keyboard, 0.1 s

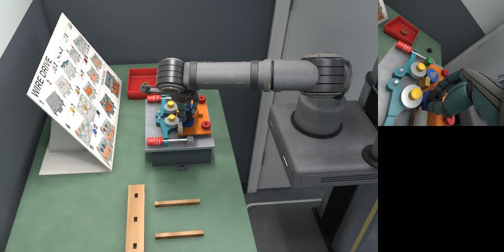R -4 643 790, 0 100 0, 42 0 91, 21, tips 14 21 104, 21 56 106, 5 55 105. Base. Camera 1583, 0 66 76, 100 0 0

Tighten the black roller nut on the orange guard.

> r3 q11 thumb -1 -3 1 index 0 2 1 middle 0 2 1
